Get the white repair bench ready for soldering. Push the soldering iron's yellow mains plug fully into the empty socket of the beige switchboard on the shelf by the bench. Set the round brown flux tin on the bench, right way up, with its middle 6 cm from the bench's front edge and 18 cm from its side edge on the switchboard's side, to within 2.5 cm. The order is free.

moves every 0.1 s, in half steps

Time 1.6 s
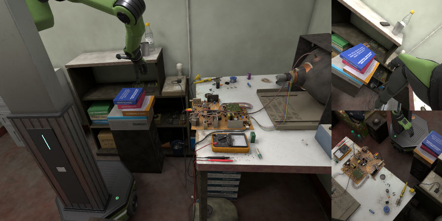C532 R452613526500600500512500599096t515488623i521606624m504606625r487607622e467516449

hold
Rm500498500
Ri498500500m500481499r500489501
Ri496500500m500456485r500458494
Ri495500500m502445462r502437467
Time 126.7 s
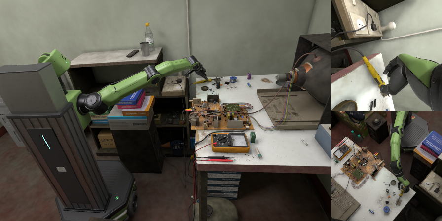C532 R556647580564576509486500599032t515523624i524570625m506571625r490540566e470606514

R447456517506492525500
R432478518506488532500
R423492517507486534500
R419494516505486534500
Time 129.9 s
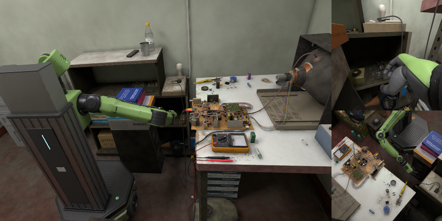C532 R483723568463580548565486574032t515523624i524570625m506571625r490540566e474650466

R538548475502534512500
R539550477504534511500
R541552478504536513500
R541554478504536513500
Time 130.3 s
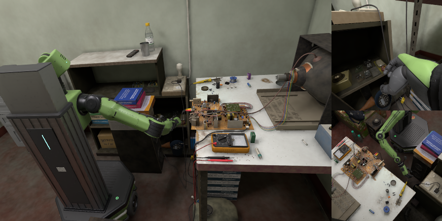C532 R491734564469575558583492555032t515523624i524570625m506571625r490540566e469663462

R539554479502536512500
R539554479502534512500
R538554481502534512500
R535552484502534512500
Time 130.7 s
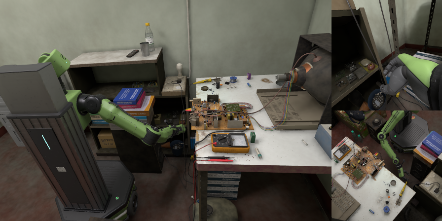C532 R499743560477572566594498535032t515523624i524570625m506571625r490540566e462675461

R529546486502530512500
R523540488501524510500
R516530492500516506500
R510520497499510504500
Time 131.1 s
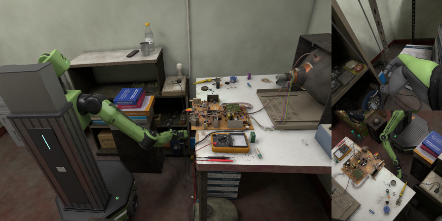C532 R505753557485569571599506516032t515523624i524570625m506571625r490540566e457682464

R506510498501506502500
R502502499
hold
hold
hold
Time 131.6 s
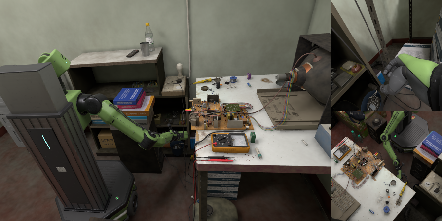C532 R505755557486569571599507512032t515523624i524570625m506571625r490540566e456683465

R500504500
R500512500e500514500
R500524500e502524499
R500532500e503532497
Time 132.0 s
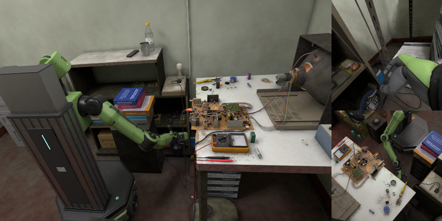C532 R506758557486569571599507512032t515523624i524570625m506571625r490540566e456686465

R500540500e502540499
R500548500e498548501
R500556500e493554504
R500552500e495550504
